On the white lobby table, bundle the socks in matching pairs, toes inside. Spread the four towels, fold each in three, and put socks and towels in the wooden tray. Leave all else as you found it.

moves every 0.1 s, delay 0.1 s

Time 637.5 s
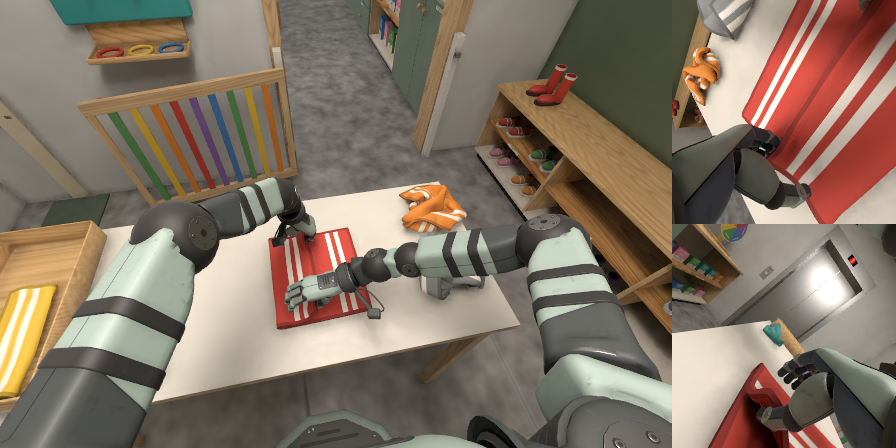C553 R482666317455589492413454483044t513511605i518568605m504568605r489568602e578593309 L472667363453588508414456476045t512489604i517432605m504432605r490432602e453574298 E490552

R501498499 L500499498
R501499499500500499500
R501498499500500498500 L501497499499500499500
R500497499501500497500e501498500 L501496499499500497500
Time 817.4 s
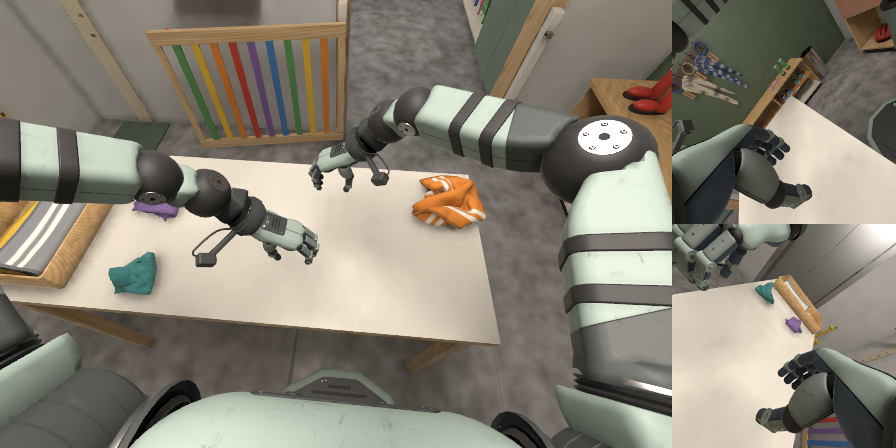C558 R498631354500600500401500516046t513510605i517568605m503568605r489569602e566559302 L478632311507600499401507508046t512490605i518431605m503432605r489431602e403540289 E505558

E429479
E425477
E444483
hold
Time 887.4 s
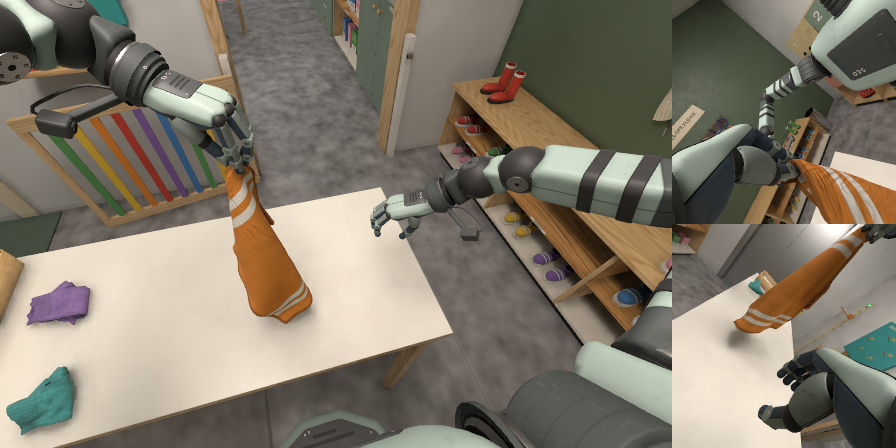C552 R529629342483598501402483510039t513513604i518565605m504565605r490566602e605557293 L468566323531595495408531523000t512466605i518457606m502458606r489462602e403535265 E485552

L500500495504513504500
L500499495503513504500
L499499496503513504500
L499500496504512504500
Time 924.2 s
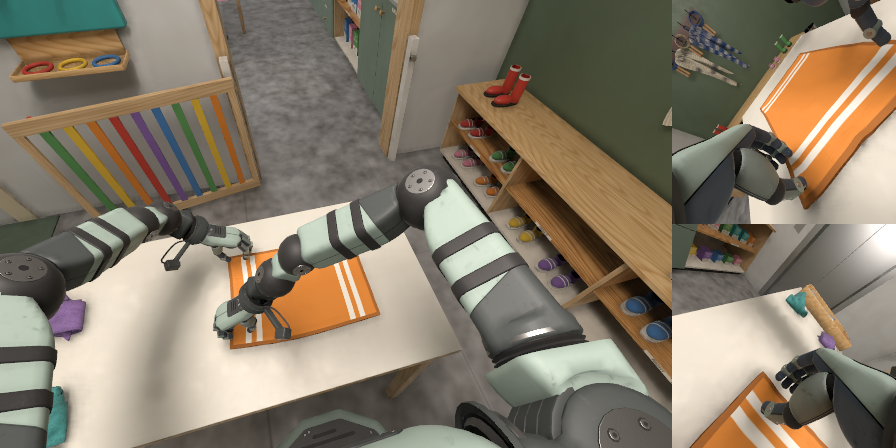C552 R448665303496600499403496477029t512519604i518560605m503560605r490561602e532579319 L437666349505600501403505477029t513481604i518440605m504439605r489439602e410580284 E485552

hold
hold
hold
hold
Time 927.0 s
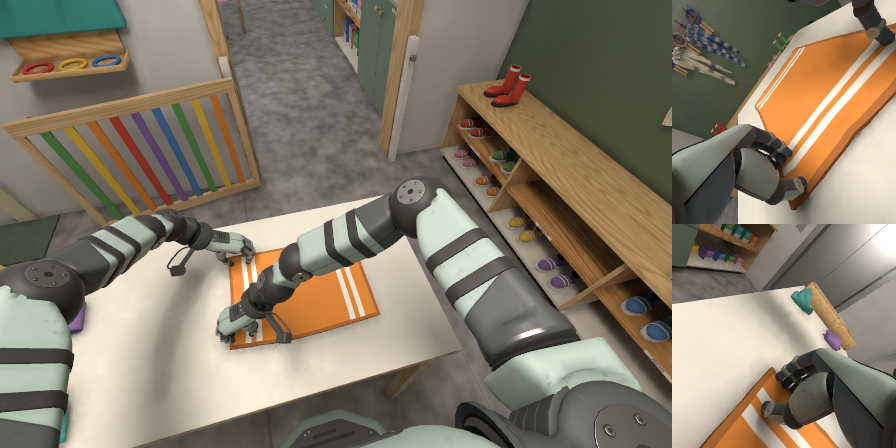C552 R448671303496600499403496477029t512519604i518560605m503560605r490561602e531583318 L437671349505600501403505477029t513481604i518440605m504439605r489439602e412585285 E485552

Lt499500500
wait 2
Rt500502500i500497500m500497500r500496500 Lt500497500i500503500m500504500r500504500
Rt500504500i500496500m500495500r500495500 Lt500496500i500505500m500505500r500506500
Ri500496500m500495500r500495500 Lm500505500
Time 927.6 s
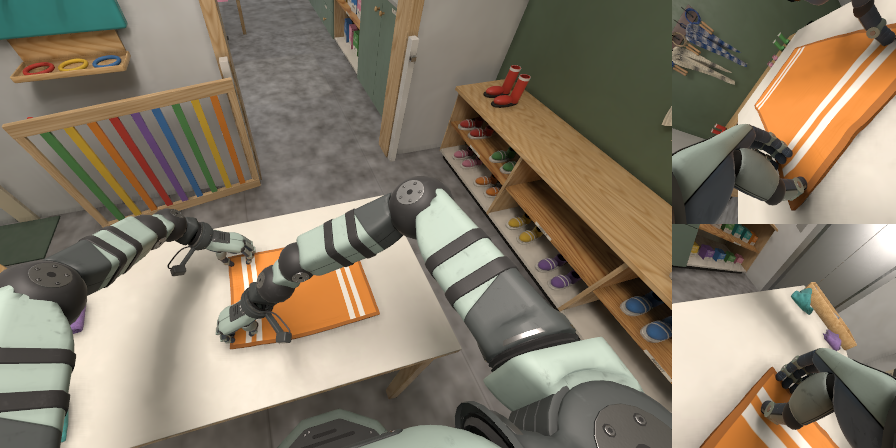C552 R448671304496600499403496477027t513519604i518559605m503559605r490559602e530583319 L437672349504600501403504477027t513481604i517442605m504441605r489441602e412585285 E485552

Ri500496500m500495500r500495500 Lt500496500i500505500m500505500r500506500
Rt500504500i500496500m500495500r500495500 Lt500496500i500505500m500505500r500506500
Ri500495500m500495500r500495500 Lt500496500i500505500m500505500r500506500
Rt500504500i500495500m500495500r500495500 Lt500496500i500505500m500505500r500506500
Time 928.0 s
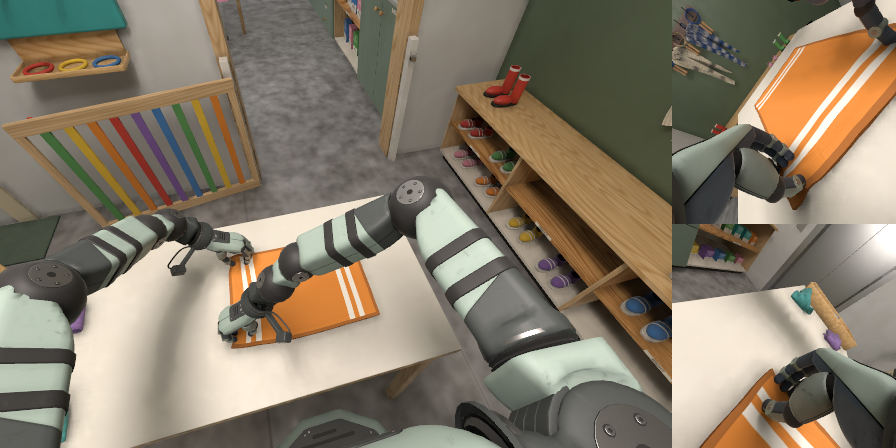C552 R448671304496600499403496477020t513521604i518555605m503553605r490554602e530583319 L437671349504600501403504477019t513478604i518447605m504446605r489448603e412585285 E485552

Rt500505500i500495500m500495500r500495500 Lt500495500i500506500m500506500r500506500
Ri500495500m500495500r500495500 L500502498t500495500i500506500m500506500r500506500
Rt500505500i500495500m500495500r500495500 Lt500495500i500506500m500506500r500506499
Rt500505500i500495500m500494500r500495500 L500502498500500500500t500494500i500507499m500507499r500506499
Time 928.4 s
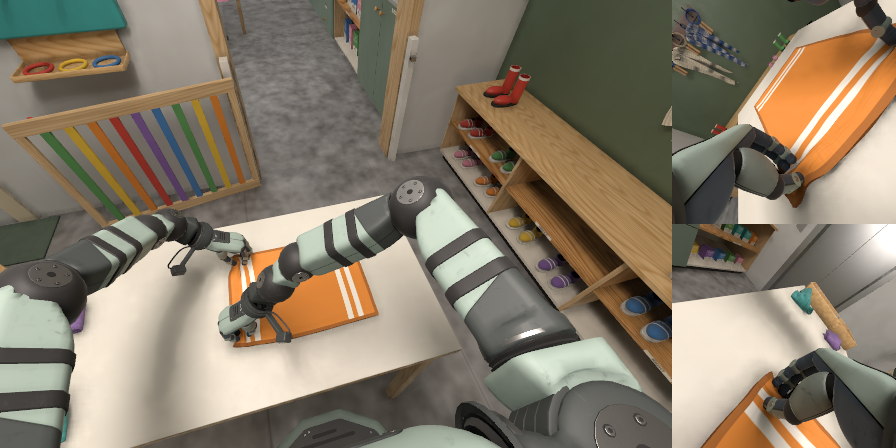C552 R448671304496600499403496477010t513525605i518548605m503547606r490547602e530583319 L437671349504600501403505477009t512474605i518453606m504452606r489456603e412585285 E485552

Rt500506500i500495500m500494500r500494500 Lt500494500i500507499m500507499r501505500
R501502499t500506500i500495500m500494500r500494500 Lt500493500i500506498m500507499
Rt500507500i500494499m500495500r500495500 Lt500496499i500503499
Rt500508499i500494498m500496499 Lt501484495i499507497m500507496
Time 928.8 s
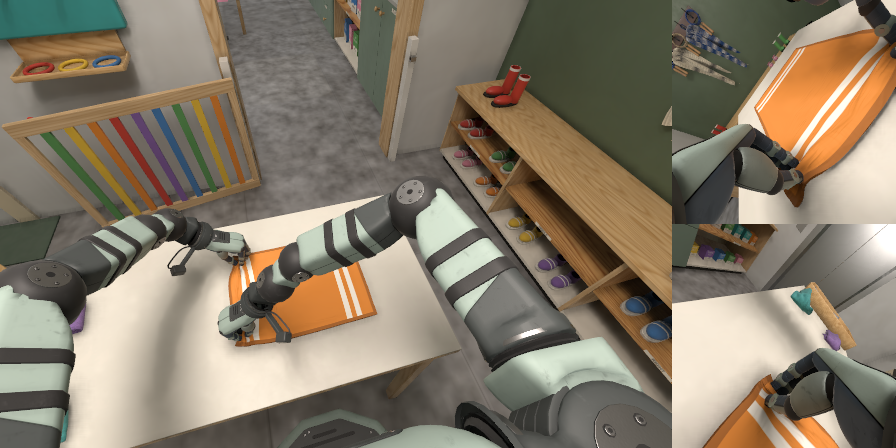C552 R448671304496600499403496477003t512527605i518544606m503542606r490541603e530583319 L437671349504600502403505477003t513473606i518459605m504455607r490461603e412585285 E485552

Rt501515495i499492497m501494497 Lt503472489i498513494m500511494
Rt503526489i498487494m501491495 Lt504465483i498517491m501513493
Rt505534483i497482491m502489493 Lt504465483
hold
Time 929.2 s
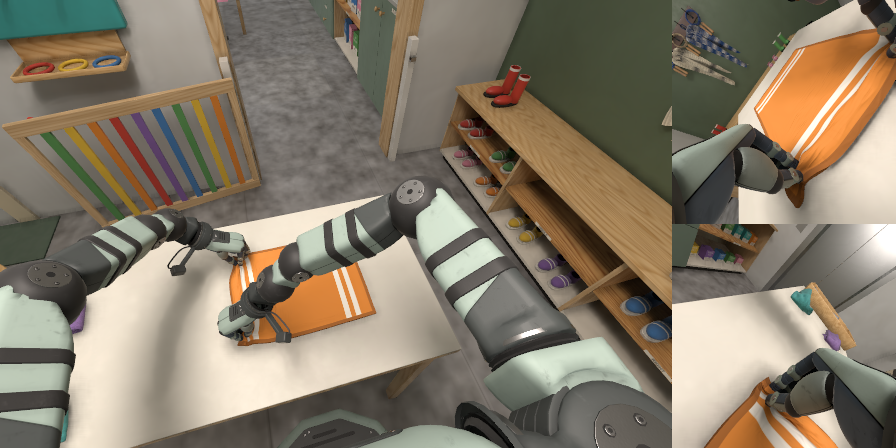C552 R448671304496600499403496477000t512529605i518541605m502540606r490538603e530583319 L437671349504600501403505477001t512472605i518459605m501457606r490461602e412585285 E485552

Rm503490494
hold
hold
R503498500500500501500i497482491 L503498498500500501500
R506493500500500502500 L505493499500500503500
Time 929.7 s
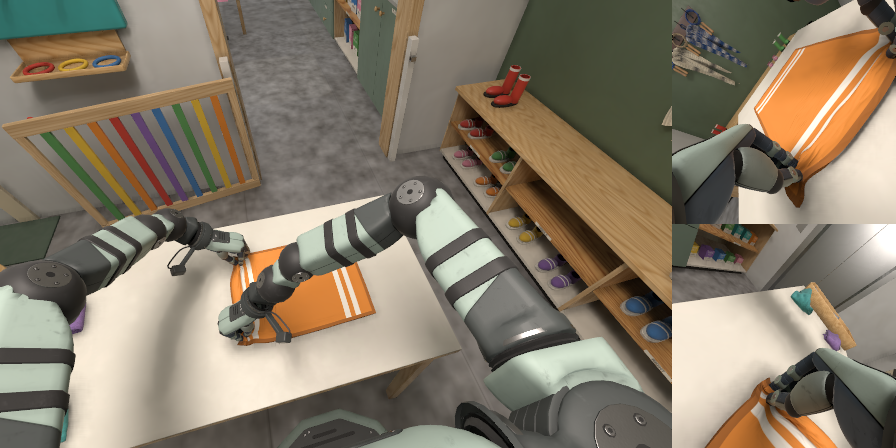C552 R448671304496600499403495476000t512530605i518540605m502539606r490538603e531583319 L437671349504600502403504477000t512471605i517459605m502457607r490461602e412584285 E485552

R510488501499500503500 L510488500500500505500
R514483502499500504500 L514482501501500507500
R516481502499500505500e525494505 L516480500501500508500i498519490
R516481502499500505500e526495504 L516481500501499508500
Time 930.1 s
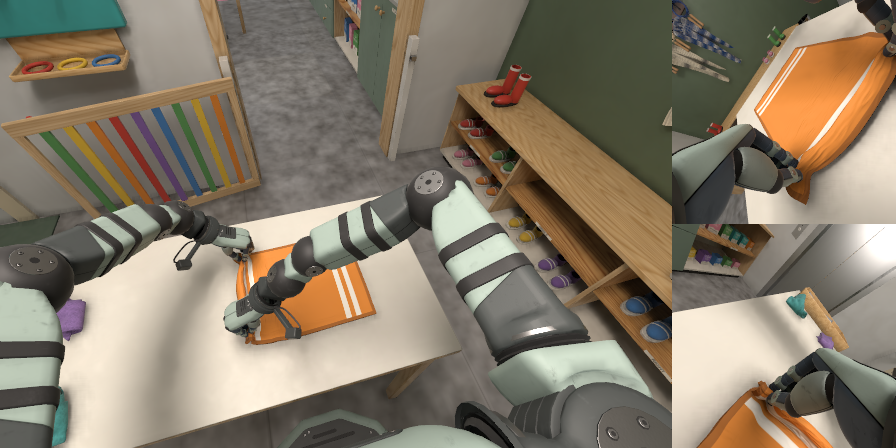C552 R452666304491600498403491477000t512530605i518540605m502539606r490538603e536580320 L441666349496600502403497477000t513471605i517459605m502458606r490461602e413578286 E485552

R515485502499500504500 L515485501501499508500
R513488502499500504500 L514488502501500507500
R513490502499500505500 L514490501501500507500
R513489502499500505500 L513489501501499507500e511491504
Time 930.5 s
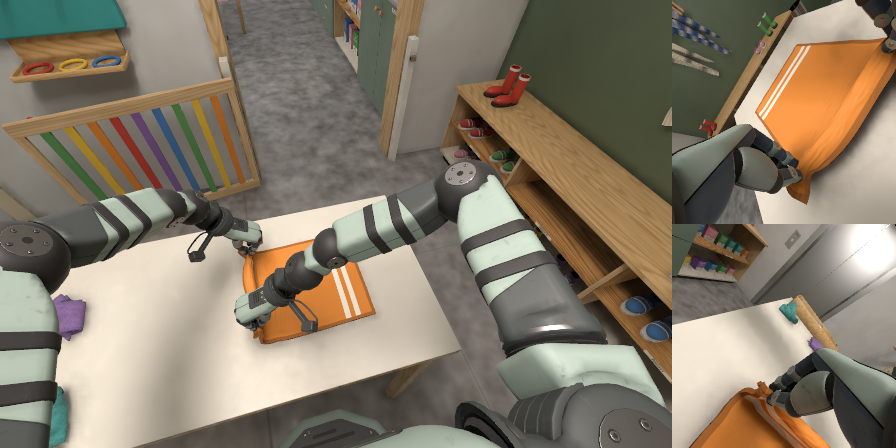C552 R458660305485599496404484477000t512530605i518540605m502539606r490538603e546578321 L446660350486599503404487476000t513471605i518459605m502458606r490461602e416569287 E485552

R514489501499500505500 L514489500501499507500
R514490501499500505500 L514490501501500507500
R517494502498500506500 L517494502501500508500
R520498504498500507500 L520497503502499508500
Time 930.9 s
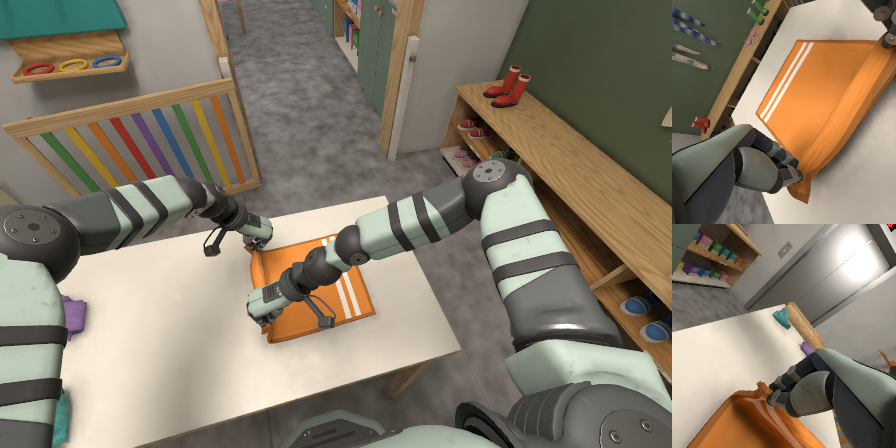C552 R463656306477597495406477477000t512530605i518540605m502539606r490538603e555578321 L452657351475597505406477475000t513471605i518459605m502458606r490461602e421565289 E485552

R522500504498500508500 L522500503502498509500
R521501504498500508500 L522500502502499509500
R518503502498500506500 L518502502502499507500
R514506502499500505500 L514505501501499505500
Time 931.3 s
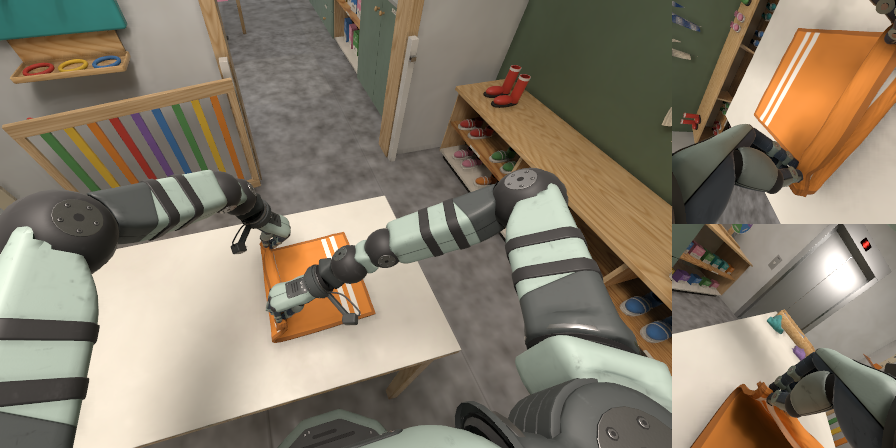C552 R472656308467594492409466478000t512530605i518540605m502540606r490538603e567580319 L460657353463593507410466473000t513471605i518459605m502459606r490461602e431562291 E485552

R511507501499500504500e513511495 L511508500501499504500
R511508502499500503500t505532484e512511495 L510508501501499504500
R511507502499500504500 L511507501501499504500
R511507501500500504500 L512507501501500504500
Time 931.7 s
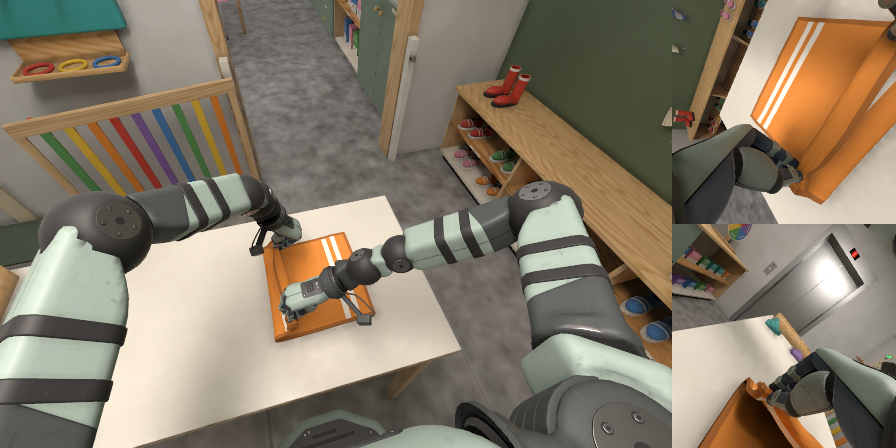C552 R477659309461592490411460479000t512530605i518540605m502540606r490538603e573584316 L465660354458590507412461471000t513472605i518459605m502459606r490461602e439565293 E485552

R510508501500500503500 L510507500501500503500
R507508500 L507507500501500502500
R506508501499500501500 L505508500500499502500
R506508500499500501500 L505508500500499502500
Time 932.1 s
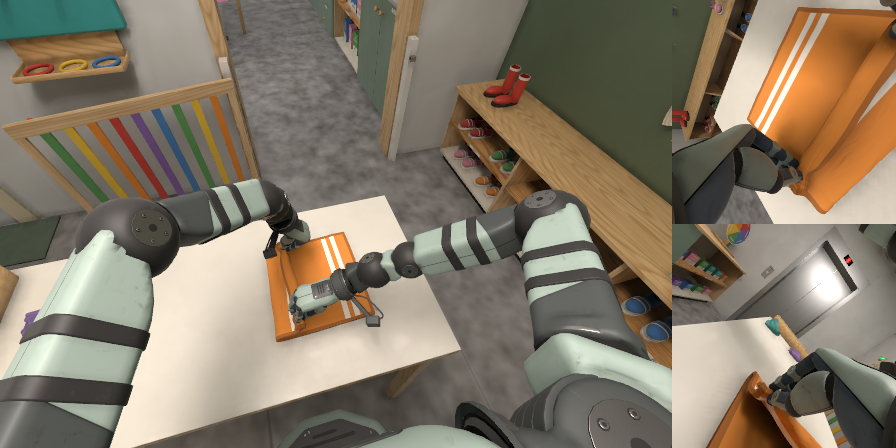C552 R480663309458590490413457479000t512531605i518540605m502540606r490538603e576587315 L469663355454588508414458471000t513472605i518459605m502459606r490461602e445568294 E485552

R506509501500501502500 L507508500
R506508500 L507508499501500501500
L504504499501500501500
hold
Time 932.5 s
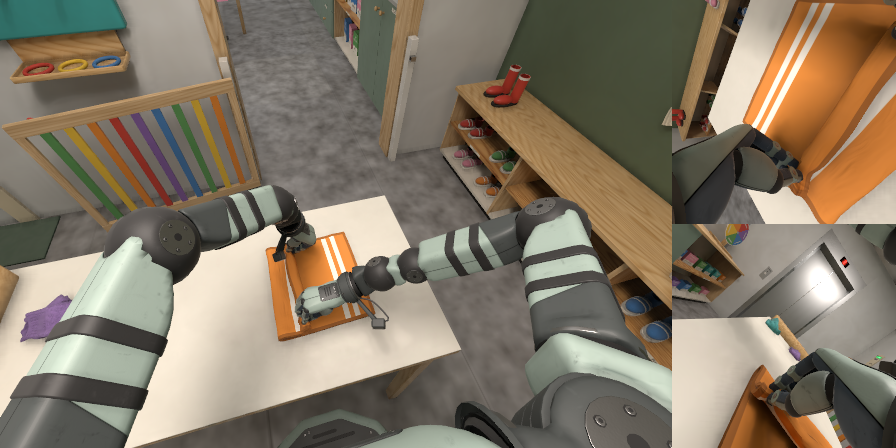C552 R483666310456589490413455479000t512531605i518540605m502540606r490538603e578590314 L472667355452587508415456470000t513472605i518460605m502459606r490461602e449572294 E485552

hold
R499500499
hold
hold
R499499499 L498499498
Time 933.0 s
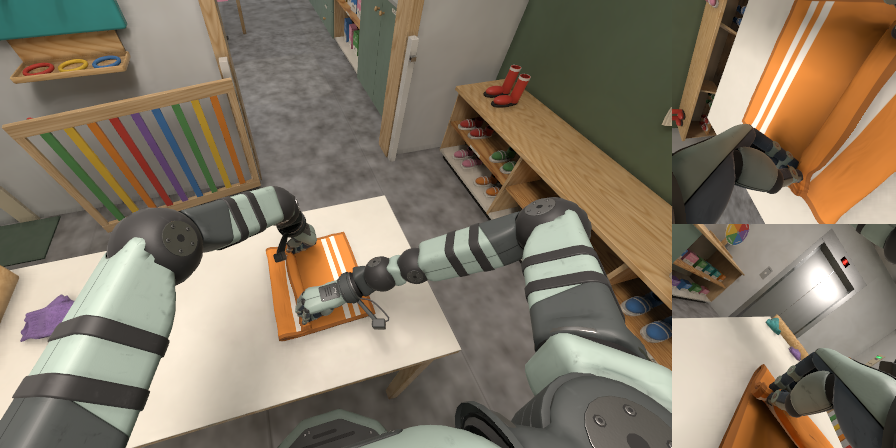C552 R483667310456589490413455479000t512531605i518540605m502540606r490538603e578590314 L472667355452587508416456470000t513472605i518460605m502459606r490461602e450572294 E485552

R498499499 L497500498
hold
hold
hold
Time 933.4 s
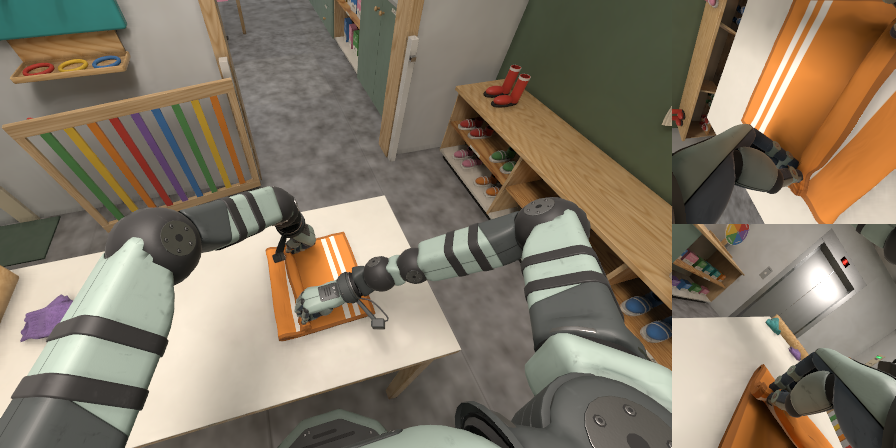C552 R483666310456589490413455479000t512531605i518540605m502540606r490538603e578590314 L472667355452587508415456470000t513472605i518460605m502459606r490461602e449572294 E485552

hold
Ri498483491 L500499499499500500500t504466484i498517491m502510494
R500499498t503521491i499493496m501499497r499507501 L500498499t502477490i499508496m501501497r499493501
R501499499t501498498i500511501m500515500r499518501 Lt501499498i500489501m500488500r498482501
Rt501482500i500523501m500526501r498526500 L500498498t500516500i500475501m500476500r498471501
R500499499t501477500i500524500m501522500r500522499 L501499498499500500500t500521500m501479500r500480499
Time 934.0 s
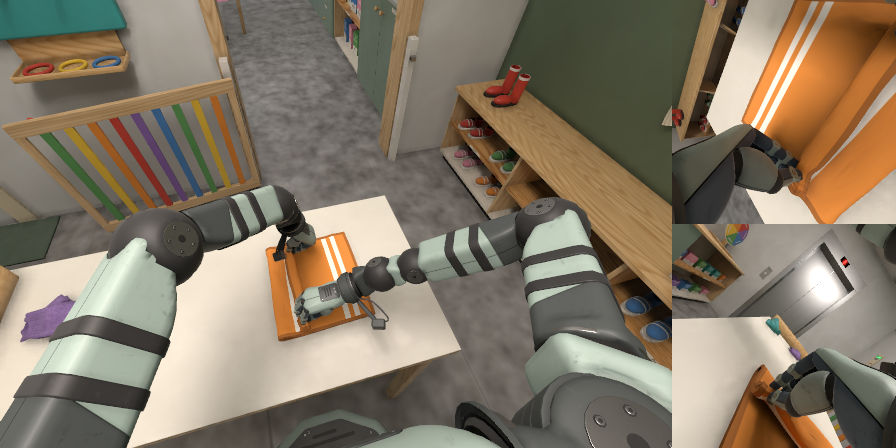C552 R483666310456589490413455479000t512532604i518544605m502544605r489545603e578590314 L472667355451587507416455470002t513470605i517457605m502455605r489455603e450572294 E485552

R500498499m502512499r501513499 Lt500519500i500484499m501487499r502491499
Rt500491500m501507499r502507499 L500499499t500508499i500492499m501493499r501495498
R501499499t500498500 L500498499500500499500
R501498499500500499500m500503500 L500497499499500498500i500498500
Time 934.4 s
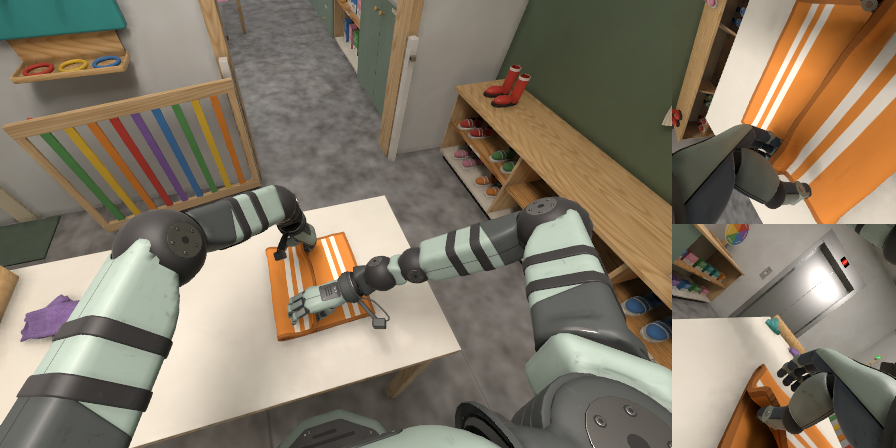C552 R483666310456589490413455479044t513510604i518567606m503566605r489567602e578589314 L472667355451587506416455471043t513489604i518434605m503434605r489434602e451573294 E485552

R501497499501500497500 L500495499499500496500
R501496499501500496500 L500495499500501496500
R500496498501499496500 L500496499500501496500
R501496499501500496500 L501496499499501496500
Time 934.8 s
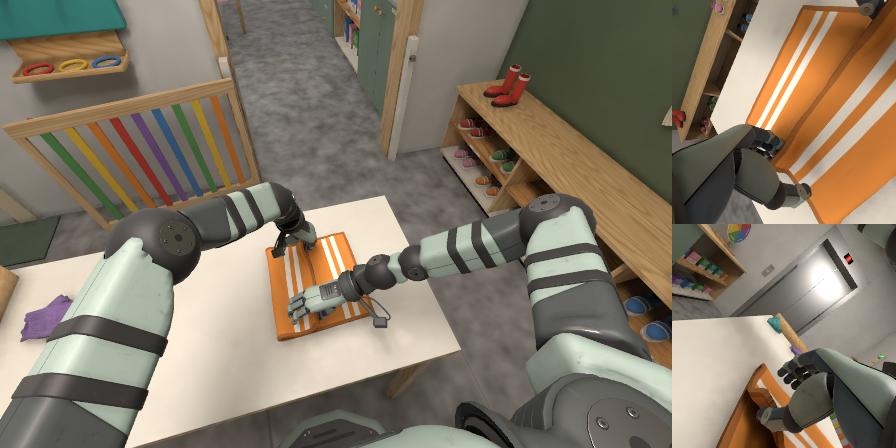C552 R484665310459591490412458479044t513511604i518568605m503568605r490568602e578587314 L473665355455589506414458472045t513489604i518432605m503432605r489432602e449572294 E485552

R501495499501500495500 L501495499499500495500
R501491499502500494500 L501491498499501493500
R500487499502500492500 L500486498499501491500
R499484498502500491500 L499483499499501490500
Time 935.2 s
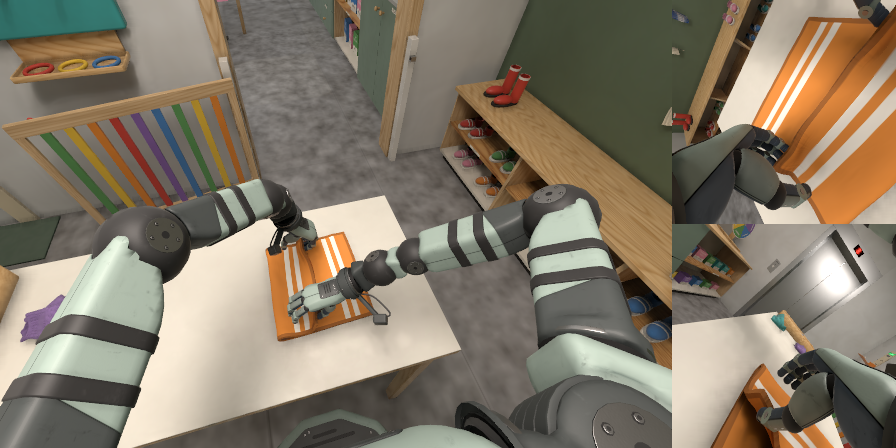C552 R485662310467594492409466478044t513511604i518568605m503568605r490568602e577581315 L473663355464593505410466474045t513489604i518432605m503432605r489432602e443570294 E485552

R499483498502500490500 L499482499499501490500
R500483498502500490500e495480503 L500483498499501490500
R501484499502500491500 L500484499498501490500
R500490499502500495500 L500490499499501494500
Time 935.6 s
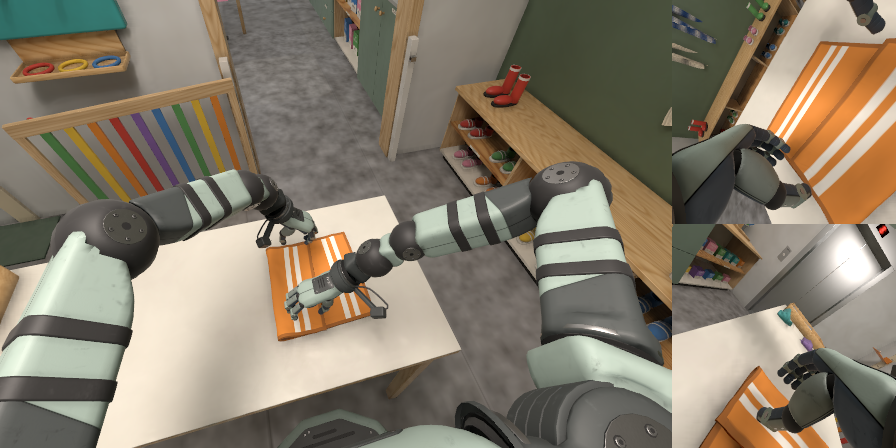C552 R486657310479598495405478478044t513511604i518568605m503568605r490568602e576574316 L474657356476597504406478475045t513489604i518432605m503432605r489432602e438568293 E485552

hold
hold
hold
R515498506500499497500t500504500i500497500m500496500r500497500 L496497495500500495500t500496500i500503500m500503500r500503500
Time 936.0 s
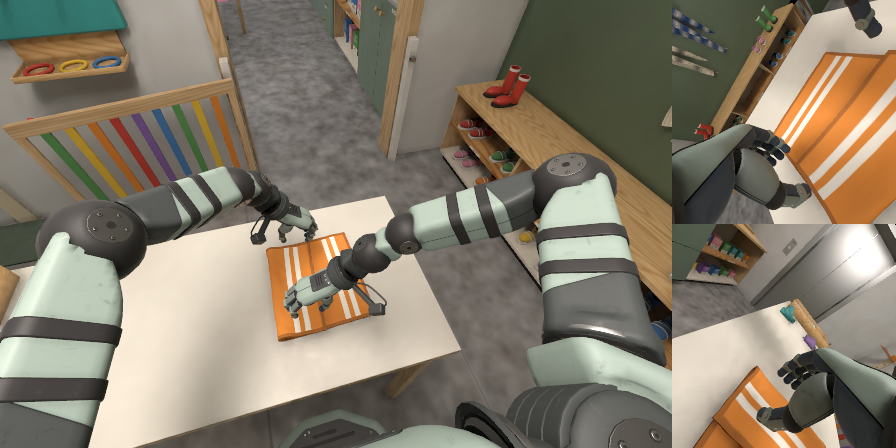C552 R486654311483598496404483477044t513511604i518568605m503568605r490568602e575572316 L475655356481598503404482476045t513489604i518432605m503432605r489432602e436568293 E485552

R530496513501499494500t500505500i500495500m500495500r500495500 L492495492500499490500t500494500i500505500m500505500r500505500
R537495517502500492500t500505500i500495500m500495500 L490494492500499488500i500505500
R538495517502500492500t500504500i500495500m500495500r500495500 L490494491499500488500t500495500i500505500m500505500r500505500
R537496517502500492500t500502500i500498500m500499500 L491494492499500488500t499500500i500501500m500500501e474511493
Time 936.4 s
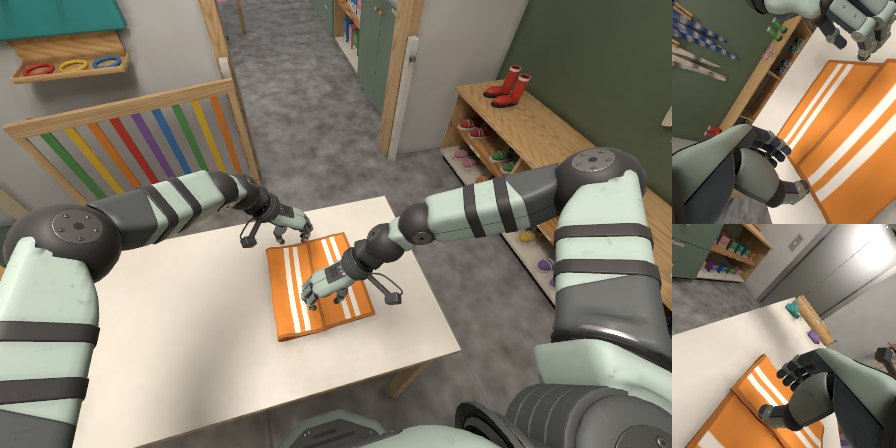C552 R497653315490599497403490477036t513515604i518564605m503564605r490565602e581567313 L472653354492600503403493475036t513485604i518437605m503436605r489436602e428568291 E485552

R536496520502500492500t501511498i500494499m500497499 L492495489500500489500t500493499i500504499m500502500
R527497532t500501500i500499500m500499500 L498497477500499494500t499500500i500501500m500501500
R516497544500500500500t500505499i500496499m500497499 L506497463t500498500i500502500
R511498549500500502500t499497501i500501500m500500501e489506507 L511497457t501492498i500505499m500504499
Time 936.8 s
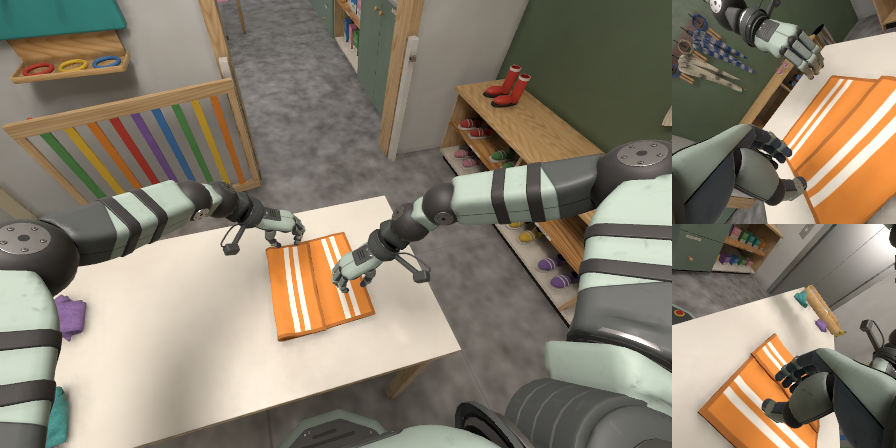C552 R511651325499600500403499477025t513522604i518559605m503560605r490561602e586562310 L470651348506600502403506475029t513481604i518440605m503438605r489439602e416569287 E485552

R509499548500500502500e486508509 L512498457499499501500t500499500i500501500m500501500
R501501543e479509512 L516501462t500502500i500499500
R493503535 L520503469500499501500i500497501
R489504531m500500499 L522505472t500503501
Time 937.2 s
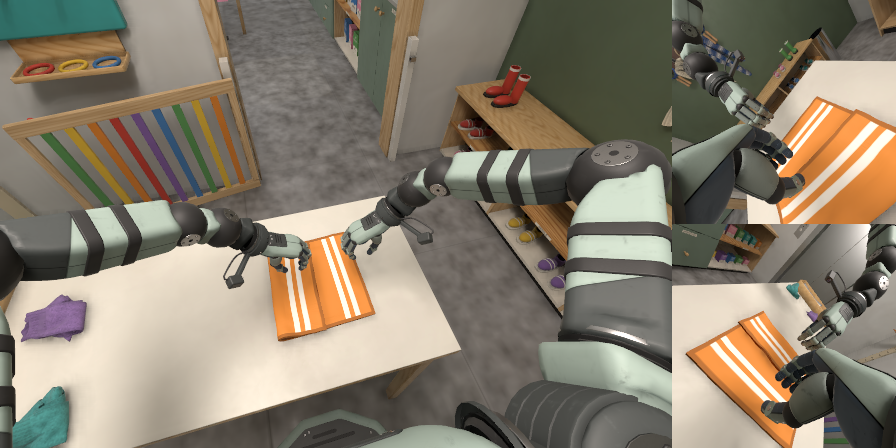C552 R515651346497600499403496477028t513519605i518559605m503560606r490561602e581564313 L476651332505600502404505473025t513479604i518442605m503440605r489439602e409564283 E485552

R489504530500500501500 L522505472500499500500
R489504530 L523505472
R489505528 L523505475e507507505
R490508518 L526508485e514511509
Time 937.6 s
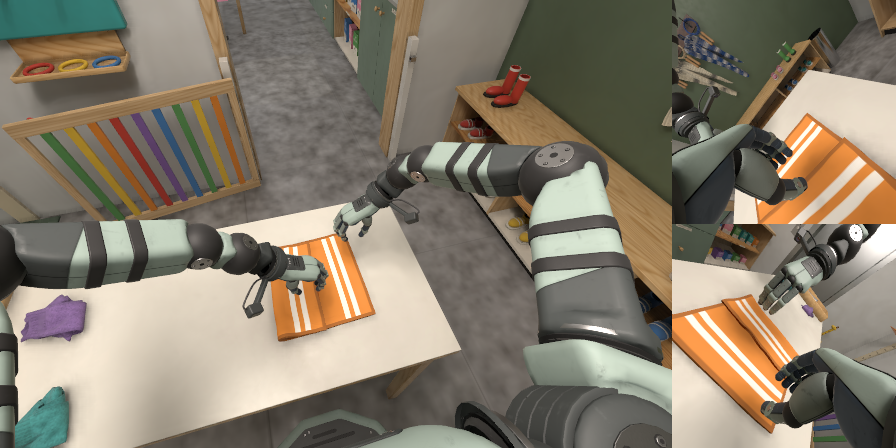C552 R511653359495600498403495476029t513518605i518560605m503560605r490561602e569569318 L486653320505600502404505472030t513482605i518440605m503440605r489439602e411564284 E485552

R491512508 L530512496e522515513
R493514503 L532514503
R493513502 L532514504
R492513502 L532514504
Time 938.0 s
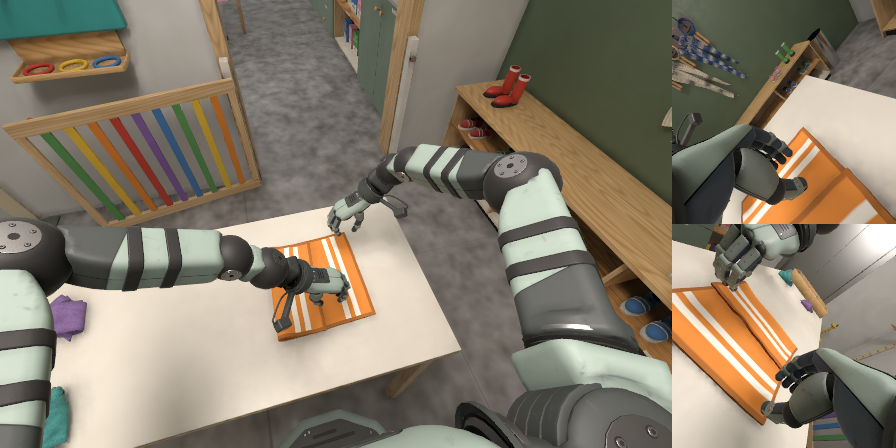C552 R507658365496600498403495476029t513518605i518560605m503560605r490561602e562575320 L498658317505600501404505472030t513482605i518440605m503440605r489439602e419569289 E485552

R491513502 L531514503
R491513501 L531514503500500500500
R492512501 L529513503
R495507500 L518507502
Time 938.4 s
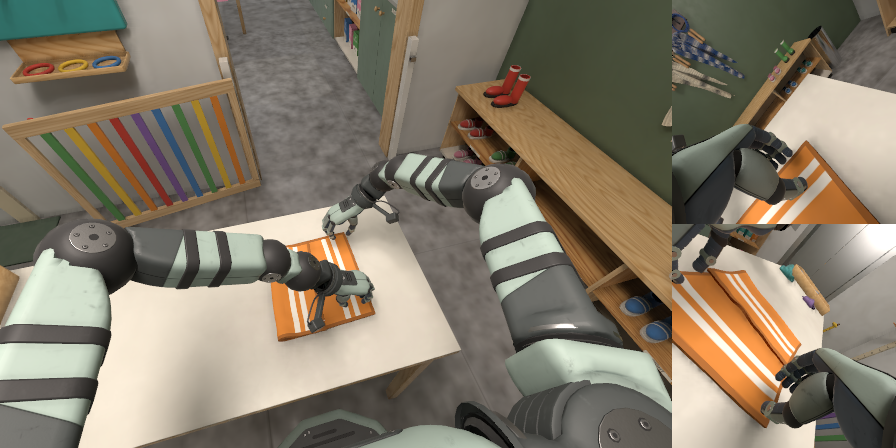C552 R503664366496600499403495476029t513518605i518560605m503560605r490561602e556580320 L511665319504600501404505472030t513482605i518440605m503440605r489439602e432575293 E485552

R498502499 L506502500
hold
hold
hold
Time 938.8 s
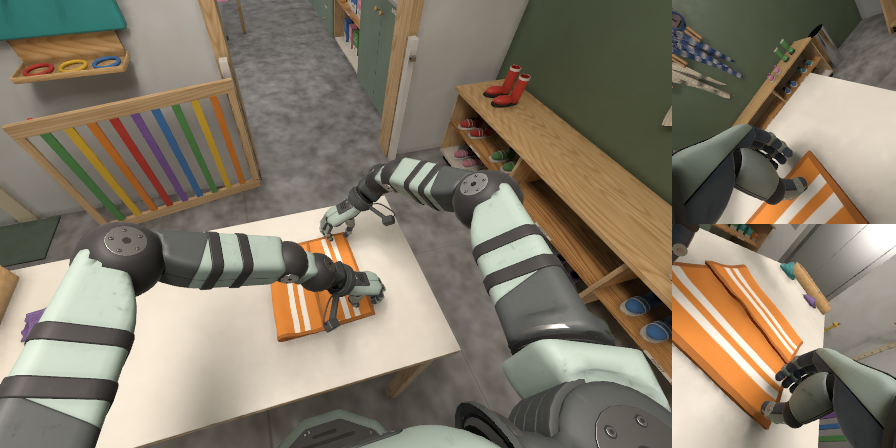C552 R502666367495600499403495476029t513518605i518560605m503560605r490561602e554583320 L516667320504600501404505472030t513482605i518440605m503440605r489439602e436578293 E485552

hold
hold
R500498498
R500498498
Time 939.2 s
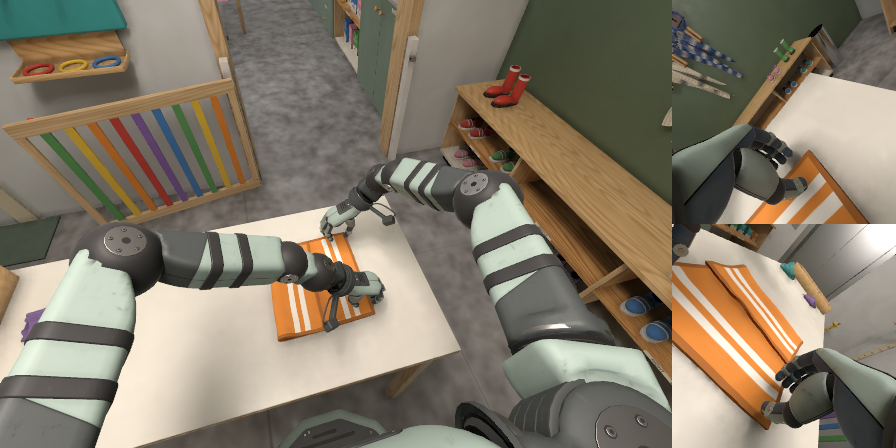C552 R502666367495600499403495476029t513518605i518560605m503560605r490561602e554583320 L516667320504600501404505472030t513482605i518440605m503440605r489439602e436578293 E485552

L499499499
hold
hold
R500506498 L499506499
R500511498 L499511499
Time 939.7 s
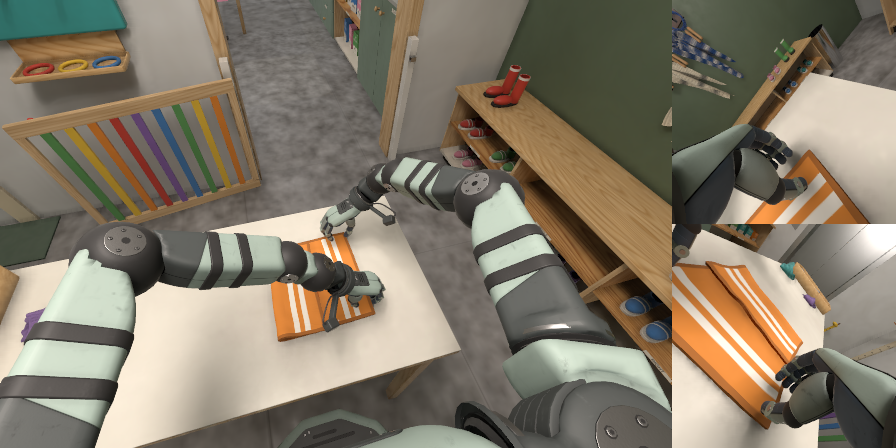C552 R502666367495600499403495476029t513518605i518560605m503560605r490561602e554582320 L516667320504600501404505472030t513482605i518440605m503440605r489439602e436578293 E485552

R499509498 L500509499
hold
hold
hold
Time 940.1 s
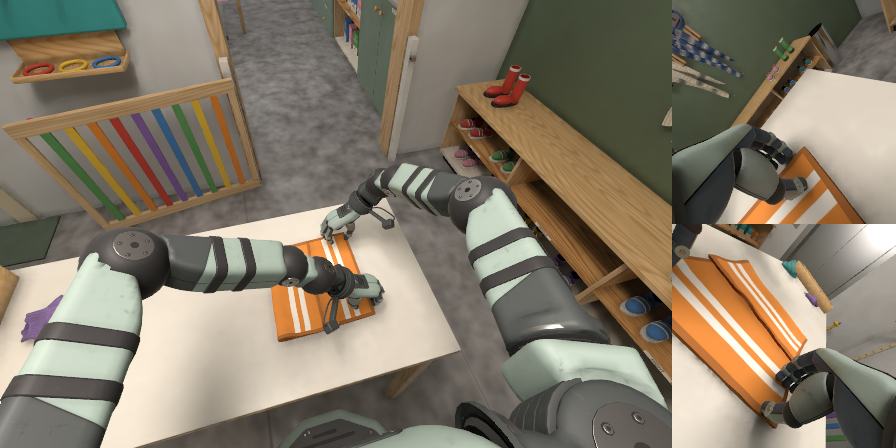C553 R502670367496600499403495476029t513518605i518560605m503560605r490561602e553585320 L516670320504600501404505472030t513482605i518440605m503440605r489439602e437580293 E485552

hold
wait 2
R499498498
hold
hold
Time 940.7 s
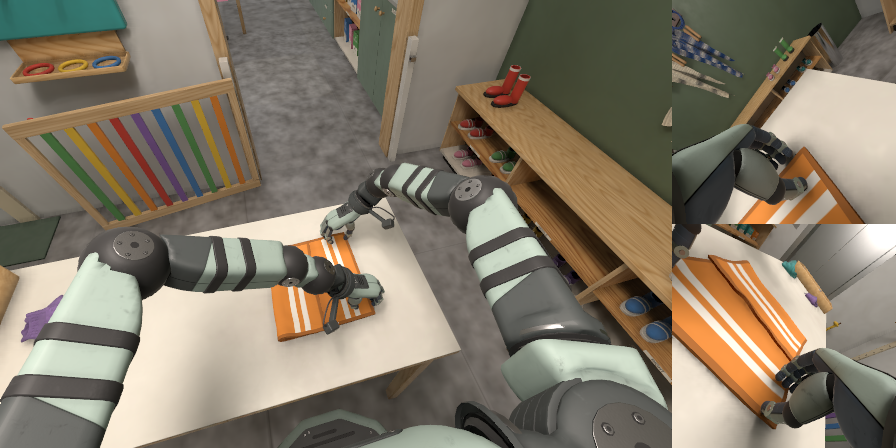C552 R502669367496600499403495476029t513518605i518560605m503560605r490561602e553585320 L516670320504600501404505472030t513482605i518440605m503440605r489439602e437580293 E485552

hold
R499501498 L499501499
R499502498 L499503499
R500503498 L499503499
R500502499 L500503498
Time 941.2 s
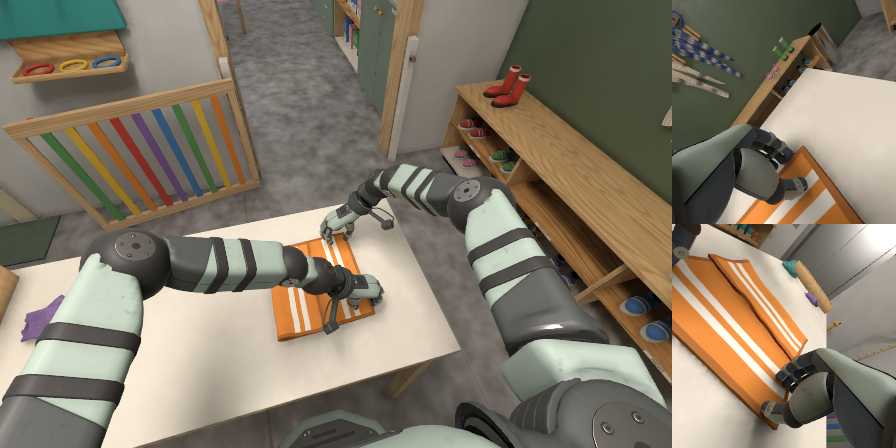C552 R502670367496600499403495476029t513518605i518560605m503560605r490561602e553586320 L516671320504600501404505472030t513482605i518440605m503440605r489439602e437581293 E485552

R500502499 L500503498
R499502498 L500503499
R500503498 L499503499
R500503498 L499503499
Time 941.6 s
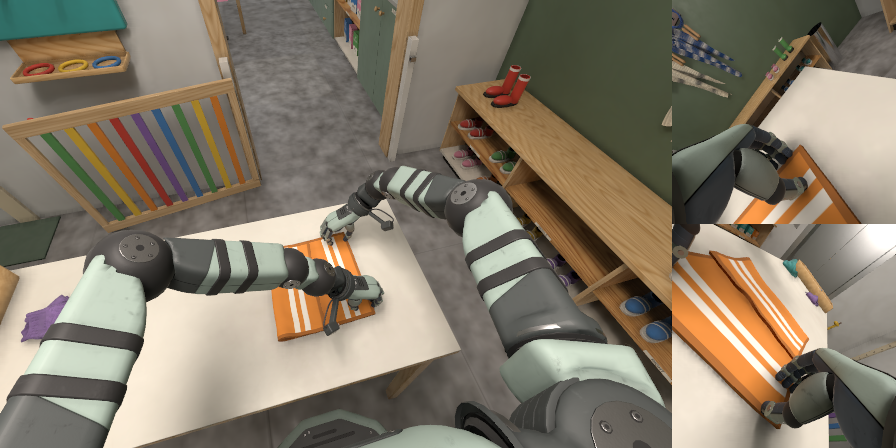C552 R502672367496600499403495476029t512518605i518560605m503560605r490561602e552587320 L516672320504600501404505472030t513482605i518440605m503440605r489439602e438581293 E485552

Lt500499500
hold
hold
Rt500504500i500498500m500497500r500497500 Lt500496500i500504500m500503500r500503500
Rt500505500i500496500m500496500r500495500 Lt500495500i500506500m500505500r500504500
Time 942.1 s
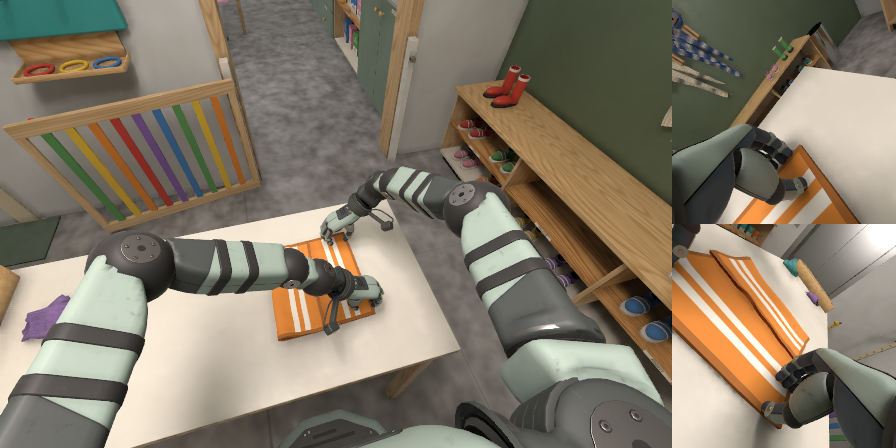C552 R502672368496600499403496476029t512519605i518560605m503560605r490561602e552587321 L516672320504600501404504472029t513482605i518440605m503440605r489439602e438582294 E485552

Lr500504500
Rt500506499i500496500m500496500r500495500 Lt500495500i500506500m500505500r500504500
Ri500496500m500496500r500495500 Lt500495500i500506500m500505500r500504500
Rt500505500i500496500m500496500r500495500 Lt500494500i500506500m500505500r500504500
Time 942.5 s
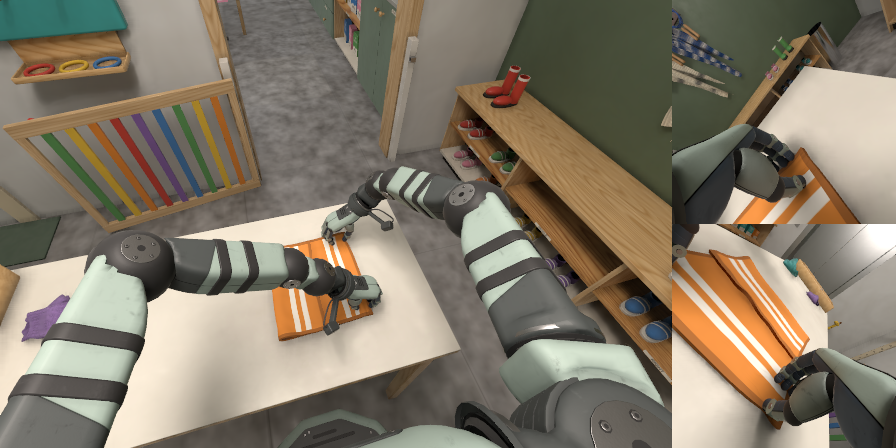C552 R502672368496600499403496476020t512523604i518555605m503556605r490555602e552587321 L516672321504600501404504472020t512479605i518447606m503446605r489444602e438582294 E485552

Ri500496500m500496500r500495500 Lt500494500i500506500m500505500r500504500
Rt500503500i500496500m500496500r500495500 Lt500493500i500506500m500505500r500504500
R500502498t500505500i500495500m500495500r500495500 Lt500493500i500507500m500505500r500504500
Rt500505500i500495500m500495500r500495500 Lt500493499i500507499m500505500r500504500
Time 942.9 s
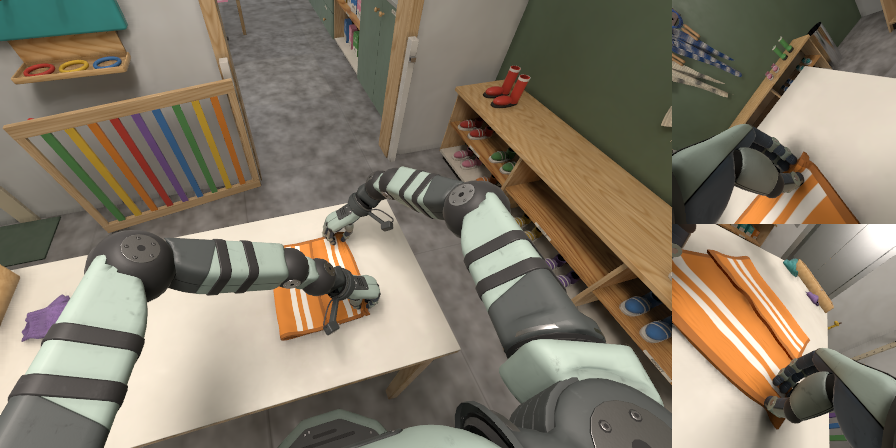C552 R502672368496600499403496476013t512525605i518551605m503551605r490549602e552587321 L516672321504600502404504472009t512474605i518453606m503451605r489449602e438582294 E485552

Rt500505500i500495500m500495500r500495500 Lt501492499i500507498m500505500r500504500
Rt500506500i500495500m500495500r500495500 Lt501492499i500506498m500506500r500504500
Rt500506500i500494500m500495500r500495500 Lt501497499m500506499r500504500
Rt500506500i500494499m500495500r500495500 Li500501499m500506499r500505500
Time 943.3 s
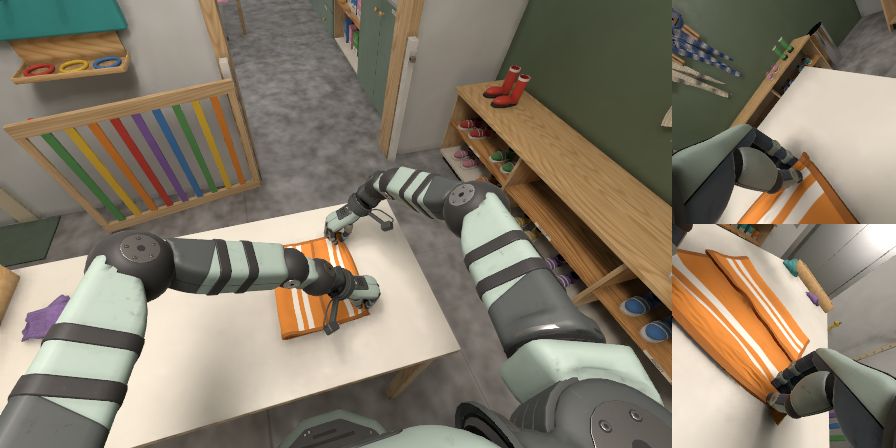C552 R502672368496600499403496476003t512530605i518546606m503546606r490543602e552587321 L516672321504600502404505472002t512471606i518457606m503456606r489454602e438582294 E485552

Rt500502499i500493498m500494499r500496500 Lt502485495i499507497m500504497r500507500
Ri499493498m500494499 Lt503474490i498513494m501506496
Rt501511497i499495498m500497498 Lt505466484i497518492m501508495
Rt502523492i498489496m501495497
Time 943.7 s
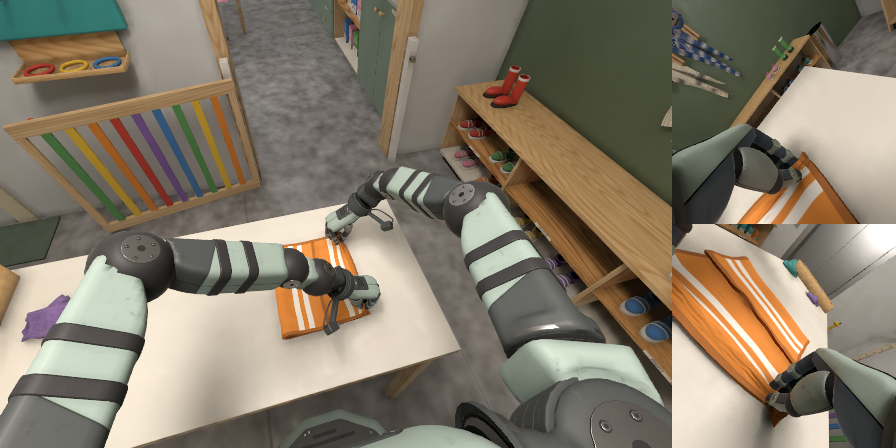C552 R502672367495600499403495476001t512529605i518543606m503542606r490539603e552587321 L516672321504600502404505472000t512470605i518457606m503458605r489461602e438582294 E485552

Rt504533485i498484492m501493495 Lm501509495
Rt504534483i498481491m501491495 Li497519491m502509495
Lt504468484
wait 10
R500502498
R498498498501500499500 L498498498500500499500e494503499
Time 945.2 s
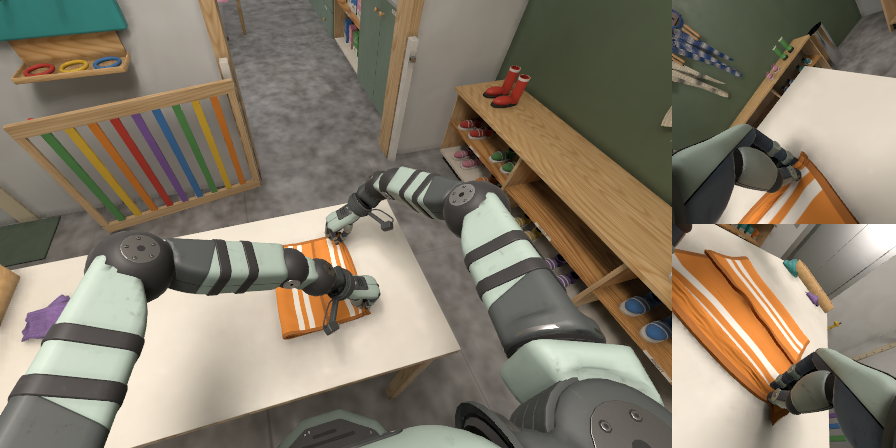C552 R502672367496600499403495476000t512532605i517543606m504544606r490539602e552587321 L516672321504600502404505472000t512469605i518458606m502459605r489461602e438582294 E485552

R496494497502500498500 L495493497
R491488496503501496500 L491488496501500497500
R487482494504501494500 L487483495502500496500
R485480493504500493500 L485481494502500495500
